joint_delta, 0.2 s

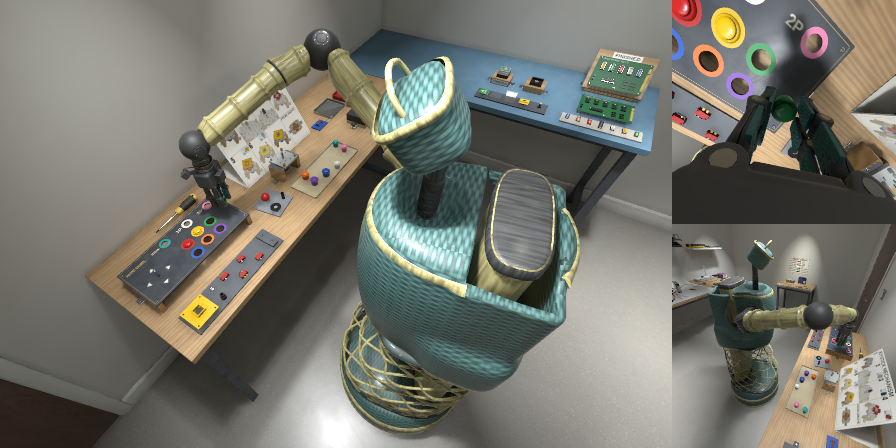R joints 121 29 59 101 115 72 -130, 738 -57 126, -1 0 -100, 18 -98 0, 30. Torso joints 520. Base. Camera 28 513 980, 27 -55 -79, -93 -37 -5

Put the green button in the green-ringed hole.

R473461518453499500446471
